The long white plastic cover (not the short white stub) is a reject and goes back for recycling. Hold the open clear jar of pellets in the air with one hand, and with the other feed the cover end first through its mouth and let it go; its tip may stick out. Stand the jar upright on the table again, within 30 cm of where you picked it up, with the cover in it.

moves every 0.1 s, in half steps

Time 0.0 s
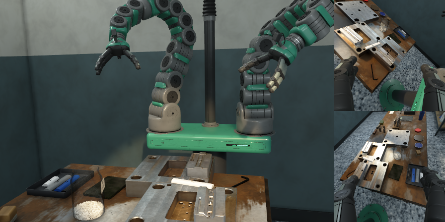C510 R457507546507565424400505495126t500425646i512574647m488574647e495440640 L574517502424564490462469587126t500575645i512426647m488426647e646455567

hold
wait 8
R500502498 L498502498t500499500i500501500m500501500
R494512489 L491508491498502498500t500494500i500506500m500506500
R488524473498498500500 L481518480497506496500t500488500i500512500m500512500
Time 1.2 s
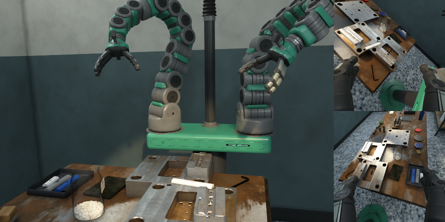C510 R456509544507565424400505495126t500425646i512574647m488574647e493440639 L572518501424565490463470588125t500572646i512430647m488430647e645455566

R480542456496494499500 L469532466495510495500t500488500i500512500m500512500
R474558443494492499500 L455542456493516491500t500490500i500511500m500511500
R469566434492492499500 L446550449488522488500t500493500i500511500m500511500
R467570426492492499500 L444556445486524486500t500495500i500511500m500511500
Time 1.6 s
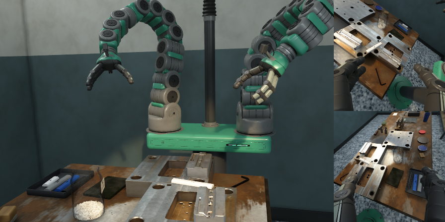C510 R451522531513561422401506488126t500425646i512574647m488574647e472445634 L562528491428570497474478594098t500559646i512444647m488444647e638457551

R467572424490490499500 L446554445486526486500t500495500i500511500m500511500
R467574426488488500500 L448554447486528488500t500494499i500511498m500511498
R467574426488488502500 L449552451486528488500t500493500i500511494m500511494
R469572426486488502500 L453550454488528488500t500492500i500512489m500512489
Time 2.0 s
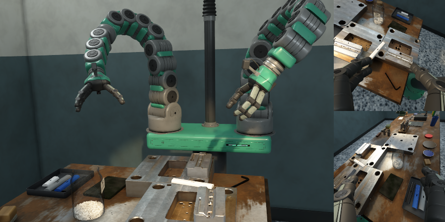C510 R444537514521554419403505478126t500425646i512574647m488574647e442461623 L551540480435576505493488599076t500552646i512459643m488459643e623462532

R469572424486488500500 L452552458488530488500t500491499i500513486m500513486
R469574426486490500500 L453554456488530488500t500491495i500511489m500511489
R473576425488490500500 L451556456488532489500t500491492i500510494m500510494
R473576425488490500500 L451560456489532491500t500491489i500503498m500503498
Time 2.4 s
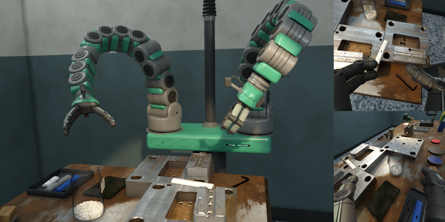C510 R438553498530546417405503468126t500425646i512574647m488574647e421484610 L541552471444582513517496598051t500540640i512472631m488472631e606468516

R475576425488490500500e450598430 L448564463491530491500t500488487i500504499m500504499
R479580424488492500500e463586420 L448572461491530491500t500490491
R486576431490494499500e478570416 L453572470493526493500t500492495i500503500m500503500
R491568437492496501500e489556419 L461568479495520495500t500496501i500501500m500501500
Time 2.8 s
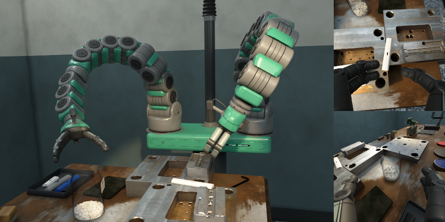C510 R434570482536540416408501461126t500425646i512574647m488574647e413502593 L531567463453586520538499593037t500529629i512475631m488475631e587480504

R497552450494496501500e495542434 L472556490497514496500t500501503i500504499m500504499
R501534465496498501500e500528456 L483536496496508499500t500497500i500501500m500501500
R501518482e501514478 L492520499
Re501504496 Lt500497498
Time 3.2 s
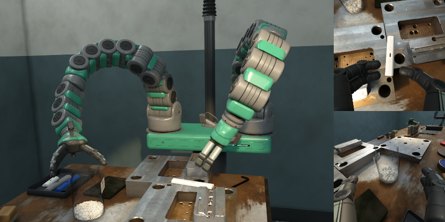C510 R434577476537538415408500460126t500425646i512574647m488574647e412508582 L527574463455587521543500590033t500526630i512476630m488476630e581486500

L500500502500500500500i500499500m500499500
hold
Rt500503500i500497500m500497500 L502500500
R503500494t500508500i500492500m500492500 L504506499499500494500
